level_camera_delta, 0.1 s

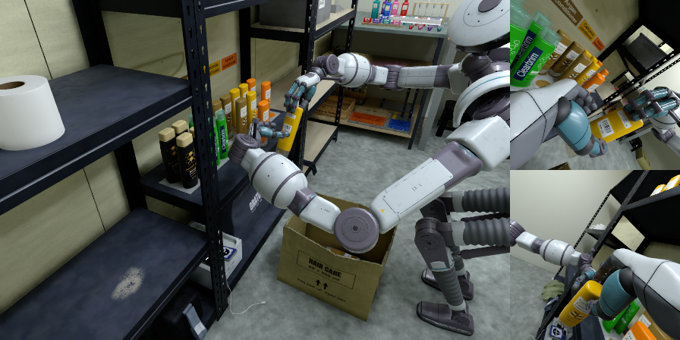R 158 522 1213, -38 84 -39, -58 -54 -61, 33, tips 21 30 153, 30 84 154, 5 82 154. L 89 589 1162, 85 21 48, 51 -10 -85, 73, tips 21 -11 153, 30 -105 155, 6 -105 155. Base. Camera 1339, 0 55 83, 100 0 0

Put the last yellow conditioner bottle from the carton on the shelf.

R499498510502504498485t502521495i500487496m500492497 L491505483493495514500t500500500i500500500m500500500 B500500500
